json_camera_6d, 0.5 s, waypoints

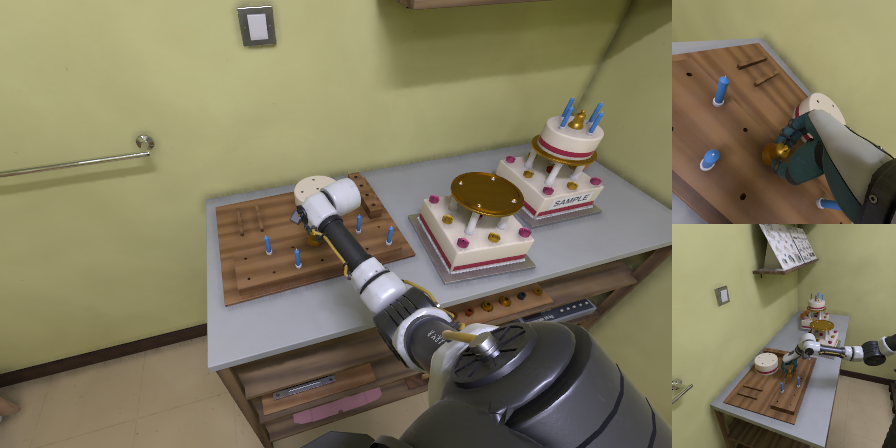R -56 27 904, 0 72 69, -52 -59 62, 20, tips 15 28 124, 24 65 125, 6 61 125, -9 40 64, -21 39 57. Base. Head -41 44. Camera 717, 0 -72 -70
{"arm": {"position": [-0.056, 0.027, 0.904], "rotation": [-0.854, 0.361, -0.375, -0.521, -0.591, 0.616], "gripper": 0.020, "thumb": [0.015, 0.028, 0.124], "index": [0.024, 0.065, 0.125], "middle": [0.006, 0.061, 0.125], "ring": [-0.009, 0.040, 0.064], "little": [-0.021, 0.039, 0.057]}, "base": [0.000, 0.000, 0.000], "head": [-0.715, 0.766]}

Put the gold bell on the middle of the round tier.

{"arm": {"position": [-0.043, -0.044, 0.861], "rotation": [-0.870, 0.341, -0.355, -0.492, -0.604, 0.627], "gripper": 0.004, "thumb": [0.015, 0.039, 0.121], "index": [0.023, 0.059, 0.124], "middle": [0.006, 0.056, 0.123], "ring": [-0.010, 0.040, 0.058], "little": [-0.021, 0.040, 0.053]}, "base": [0.000, 0.000, 0.000], "head": [-0.714, 0.766]}
